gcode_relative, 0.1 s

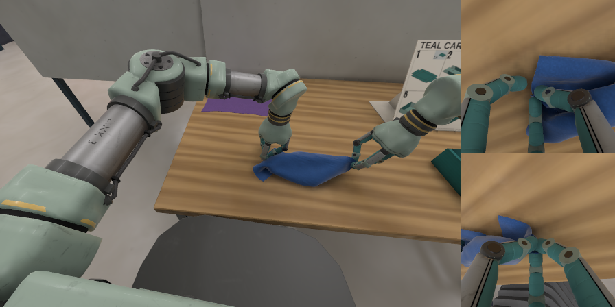R 481 -304 859, 0 31 -95, -86 -48 -15, 0, tips 0 -8 144, 0 2 147, -10 2 145. L 517 -59 814, 0 0 -100, 6 -100 0, 12, tips 0 3 143, 22 -12 146, -10 -10 143. Base. Head 9 49. Camera 103 9 1278, 65 10 -75, 15 -99 0

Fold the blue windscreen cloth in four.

T1 G91 G1 X1.1 Y0.1 Z3.0 A0.0 B0.0 C0.0 S16.4
T2 G91 G1 X0.0 Y0.0 Z5.0 A0.0 B0.0 C0.0 S0.0
T2 M100 (middle) -1.0 -0.4 0.9
